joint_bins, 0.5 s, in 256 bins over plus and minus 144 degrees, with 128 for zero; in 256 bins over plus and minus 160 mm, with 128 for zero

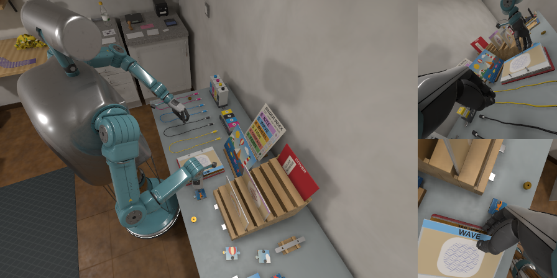R joints -27 20 16 122 32 -89 133, 258 -335 58, 51 52 -69, -48 -49 -73, 26, tips 15 26 124, 21 68 125, 4 68 126. L joints 67 29 -107 94 46 -5 18, 402 -34 122, 11 -36 -93, -27 89 -37, 0, tips 14 -39 124, 22 -48 125, 4 -49 125. Torso joints 474. Base. Camera -35 -711 1020, 41 43 -80, 74 -67 1

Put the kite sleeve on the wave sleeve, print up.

120 136 140 137 134 127 119 68 128 128 128 128 128 128 128 128 128 128 128 128 128 128 128 128 0 128 128 128 128 128 128 128 128 128 128 128 128 128
